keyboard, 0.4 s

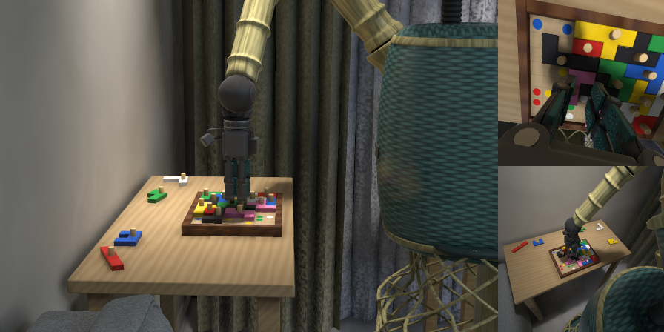R -28 426 1614, 0 100 0, 19 1 98, 26. Camera 502, 0 22 98, 100 0 0

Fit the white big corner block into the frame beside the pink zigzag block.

> a40 w91 q8 z2
